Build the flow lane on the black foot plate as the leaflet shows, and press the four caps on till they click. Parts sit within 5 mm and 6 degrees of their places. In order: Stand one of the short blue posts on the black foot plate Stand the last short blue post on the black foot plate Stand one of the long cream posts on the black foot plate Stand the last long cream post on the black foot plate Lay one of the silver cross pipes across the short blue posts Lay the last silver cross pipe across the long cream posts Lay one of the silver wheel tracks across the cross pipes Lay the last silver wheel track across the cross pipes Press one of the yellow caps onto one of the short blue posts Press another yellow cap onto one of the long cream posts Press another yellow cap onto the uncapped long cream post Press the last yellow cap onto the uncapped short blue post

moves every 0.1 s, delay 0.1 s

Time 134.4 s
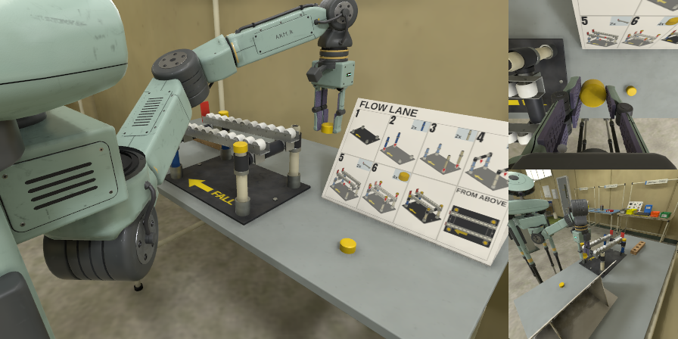C525 R542560455500600499570499428034e463530426

R475486545e500496498
R475491544e502499499
R478495542e505500499
R483500532
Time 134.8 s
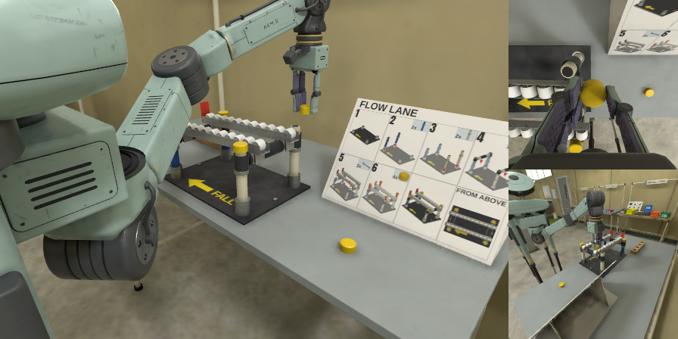C525 R531555474500600499570499428034e464529425

R489504521
R494505513
hold
hold
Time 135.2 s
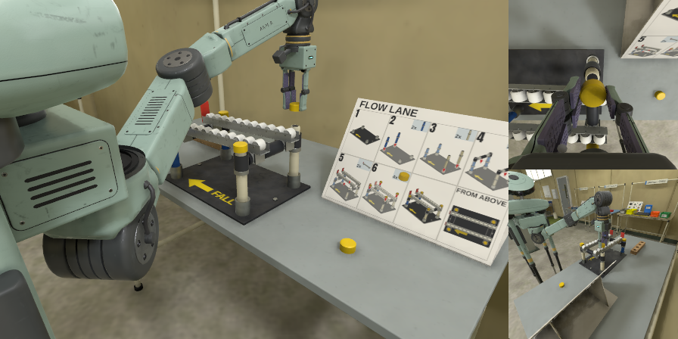C525 R528557480500600500570500428034e465530425

hold
hold
R500510500
R500520500
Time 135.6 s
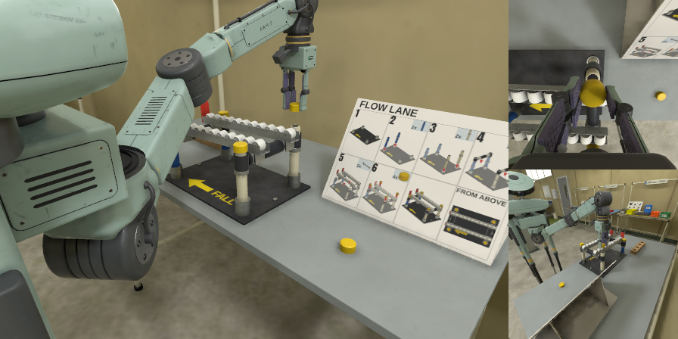C525 R528558480500600500570500428034e464531426

R500524501
R501521501
R500516500
R500512500
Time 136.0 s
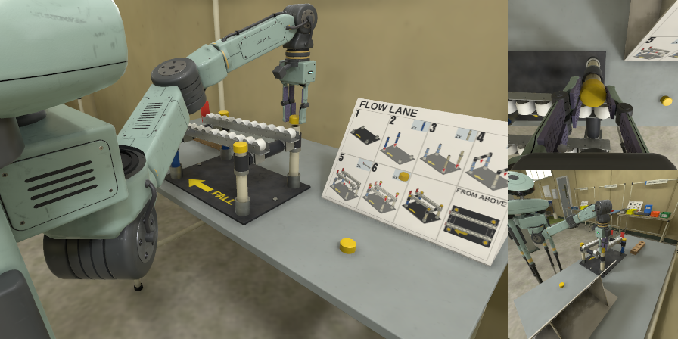C525 R528567480500600500570500428034e461535428

R500511500e495502501
R500511500
R500510500
R500509500
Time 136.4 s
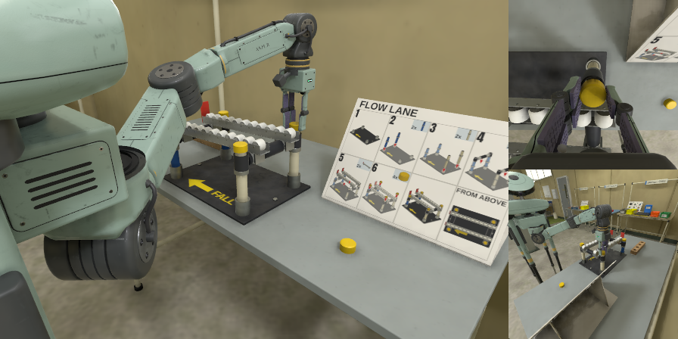C525 R528572480500600500570500428034e459537429

R500504500
R501501500
R501499500
R500497500
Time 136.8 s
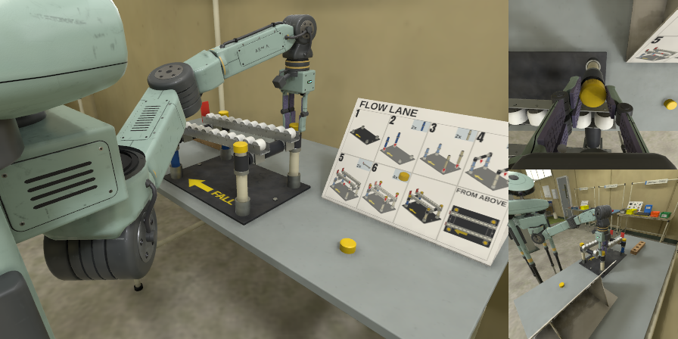C525 R528572480500600500570500428034e458537429

hold
R500497500
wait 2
R500501500
R500503500500500500522
R500503500
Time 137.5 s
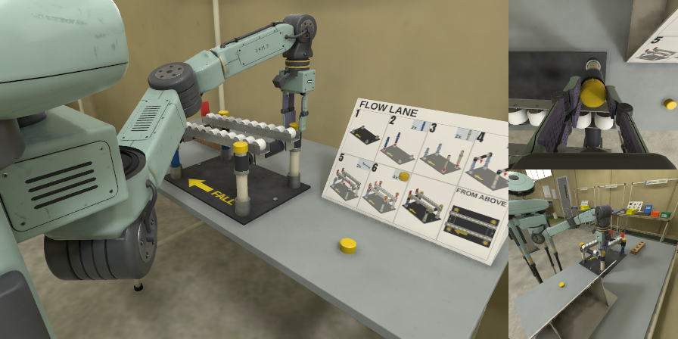C525 R528572480500600500570500428034e459537429

hold
hold
hold
hold
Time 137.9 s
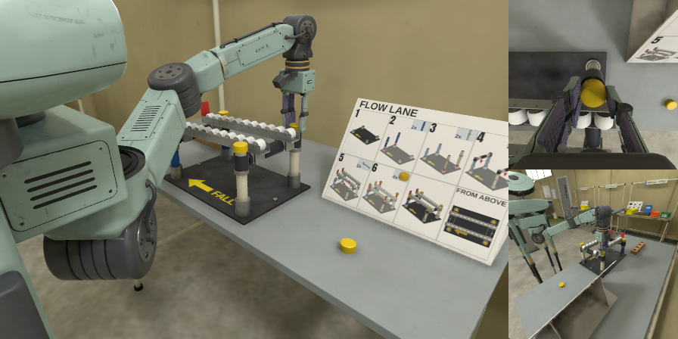C525 R528572480500600500570500428037e458537429

hold
hold
hold
hold
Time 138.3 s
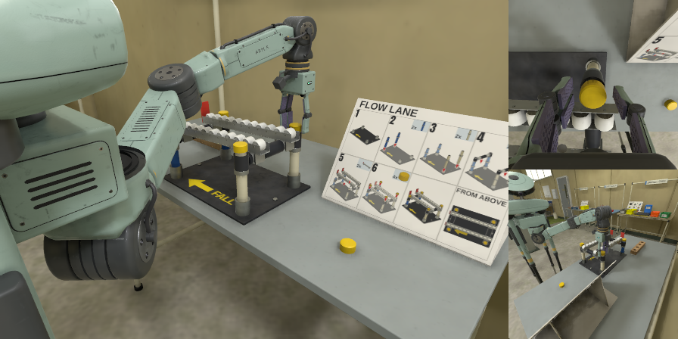C525 R528572480500600500570500428056e458537429

R501488499500500500506
R505477496
R518473484
R530478472e521486490
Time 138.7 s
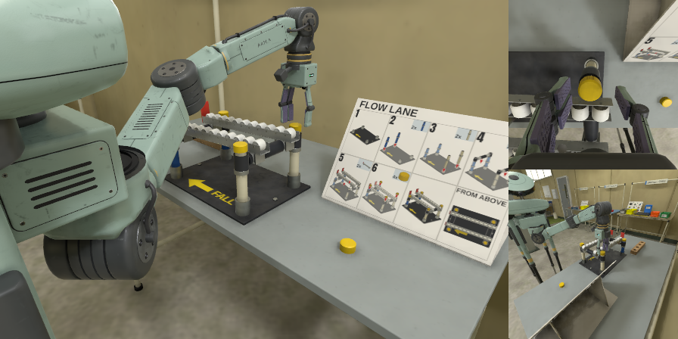C525 R532565477500600500570500428062e463534428

R535487464e517490491
R533497458e511495495
R526509454e500501500
R518518453e492505504
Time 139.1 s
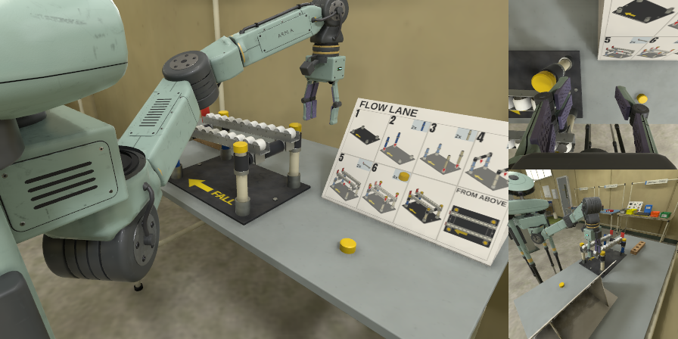C525 R544562463500600500570500428062e468531425

R512526452e487508506
R507530453
R504532455
R502533455
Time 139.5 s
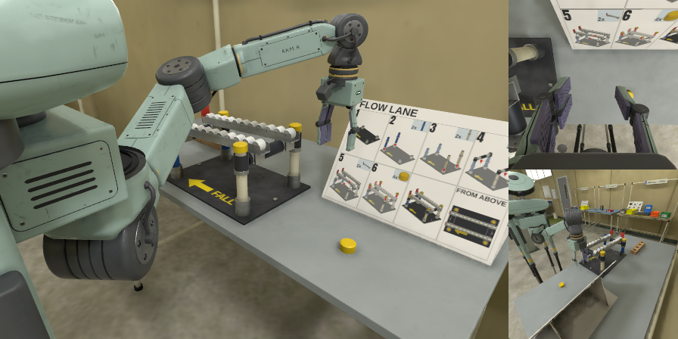C525 R550575440500600501570501428062e463535428

R501534455e492510505
R500535455e495509504
R499535455e498511504
R500535456e503511503
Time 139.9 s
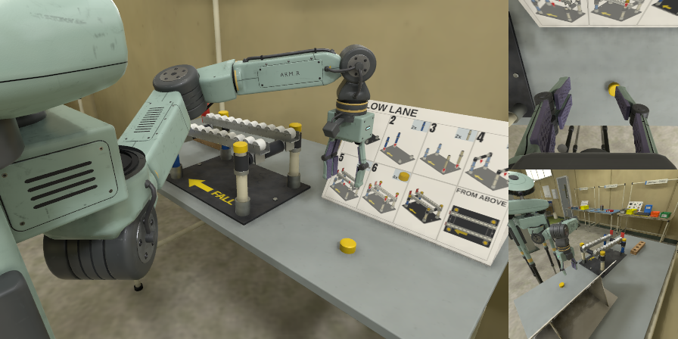C525 R550590420500600501570501428062e461539430

R500532462
R500530468
R500525479
R500518489
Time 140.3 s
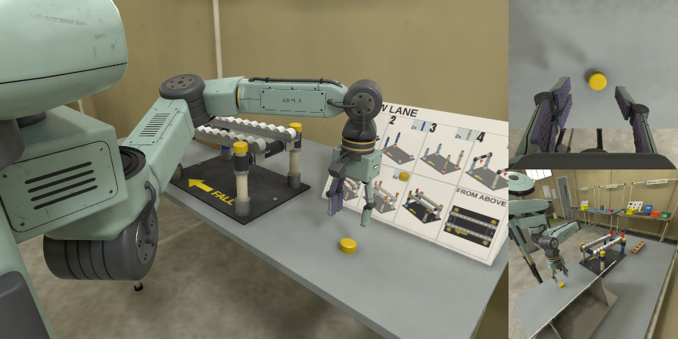C525 R551603407500600500570500428062e464544431

R500510495
hold
hold
hold
R500508500
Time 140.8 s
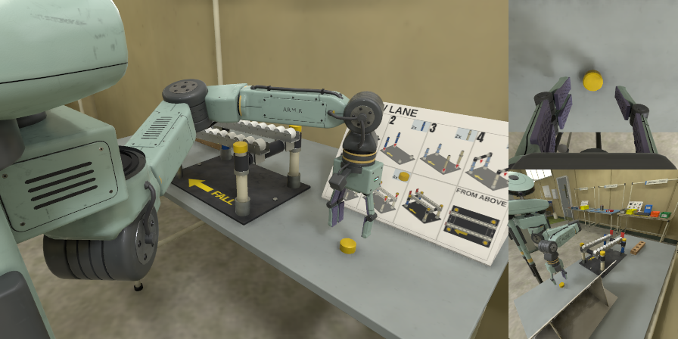C525 R551605406500600500570500428062e464545431

R499516500e500504501
R499522500
R499524500
R499521499
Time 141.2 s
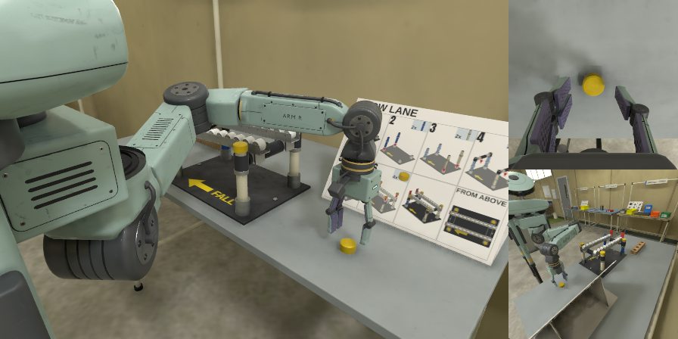C525 R551611406500600500570500428062e464547432

R500514499
R500507500
hold
hold
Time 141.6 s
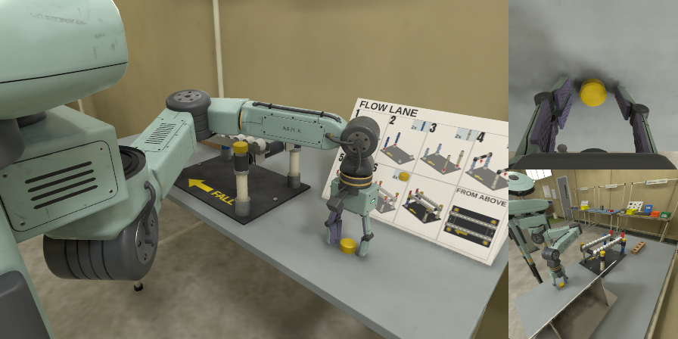C525 R550618405500600500570500428062e464551432

hold
R500499500500500500460
R500500500500500500460
R500500500500500500460
R500500500500500500460
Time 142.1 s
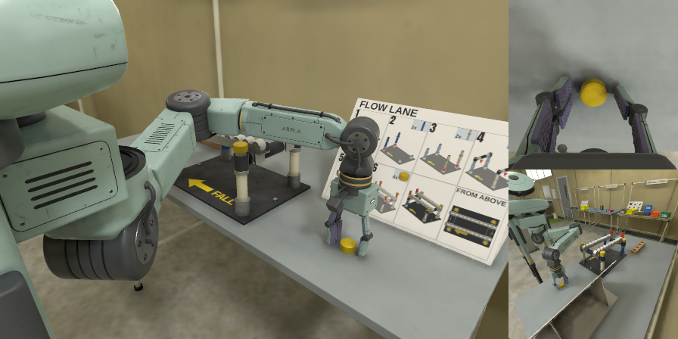C525 R550618406500600500570500428057e464551432

R500500500500500500460
R500500500500500500460
hold
hold
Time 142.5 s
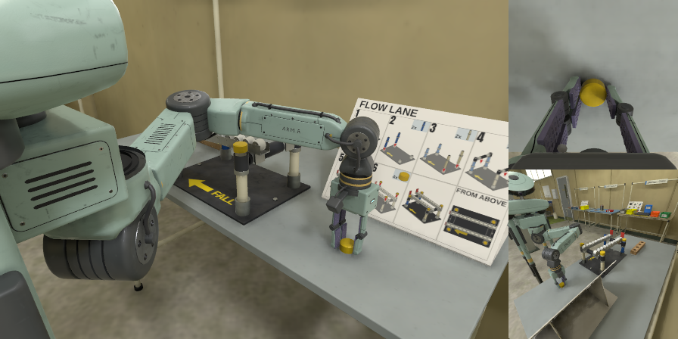C525 R550618406500600500570500428034e464551432

hold
hold
R500494500
R500483500
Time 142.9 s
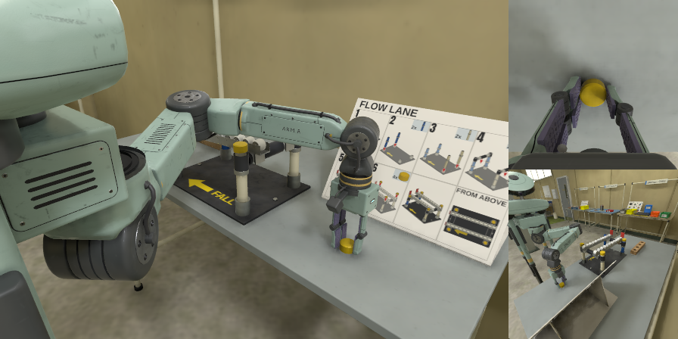C525 R550617405500600500570500428034e464551432

R498469501e496483497
R495457503e492477496
R488451505e486476496
R482451507e480478496
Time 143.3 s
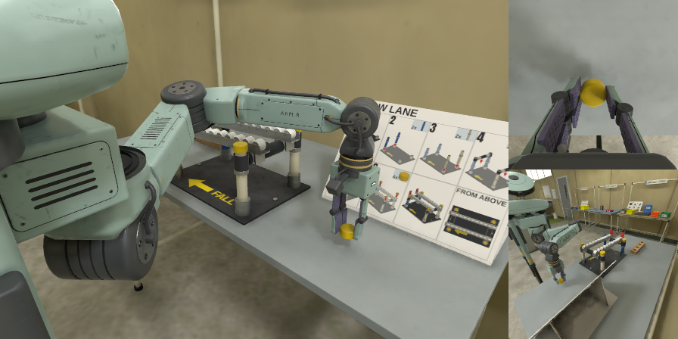C525 R549602406500600500570500428034e460542431

R476453510e475480496
R470456512e470483496
R466461514e467486496
R463465515e464490496
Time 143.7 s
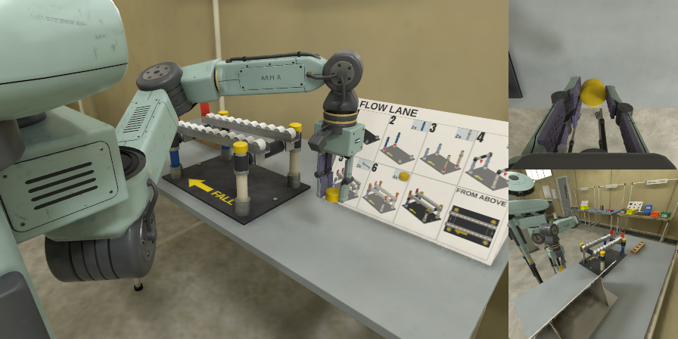C525 R537582410501600500570499428034e448535429

R460468518e462492495
R459472521e462495494
R458475524e462498493
R457479527e464502493
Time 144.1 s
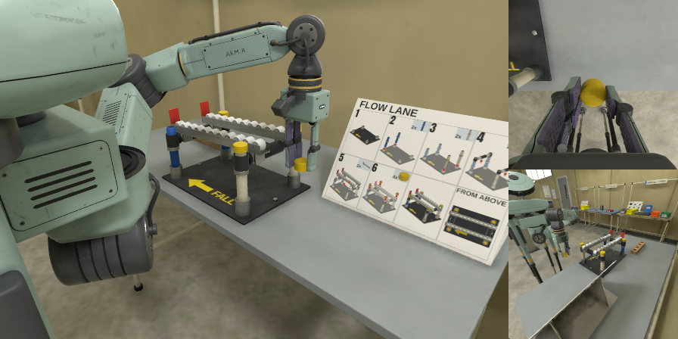C525 R520569418501600500570499428034e431533426

R458484530e465504492
R458486534e466502490
R458489536e465494484
R460491536e469495485
